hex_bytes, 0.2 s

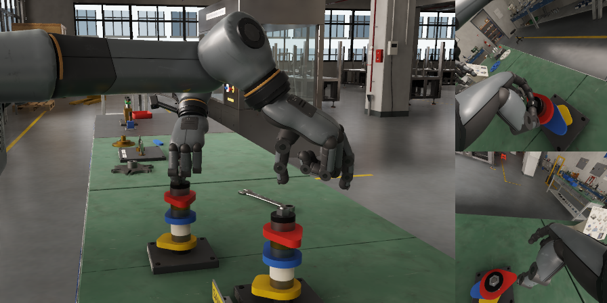R 123 176 677, 5 97 25, 93 5 -37, 48, tips 17 2 123, 27 90 125, 6 43 75, -13 40 67. L -91 252 941, 0 100 0, 3 0 100, 6, tips 19 -29 108, 25 -59 110, 6 -45 64, -13 -42 57. Base. Camera 415, 0 20 98, 100 0 0

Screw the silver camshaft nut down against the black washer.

8008008008008008008138008008008008008008008008008008008008008008008118017FAFFF800800800800800800800800800800800800800800800
